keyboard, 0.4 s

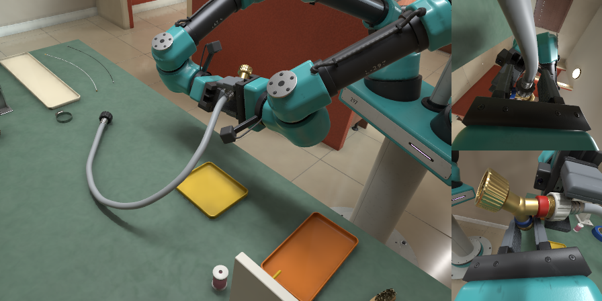R 56 446 700, 79 7 -61, -56 -33 -76, 25. L 30 399 663, -70 19 69, -15 -98 12, 45. Camera 617, 4 64 77, 100 -6 0

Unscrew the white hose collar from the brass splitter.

R> x25 L> a1 r2 s1 i16 e1 j32
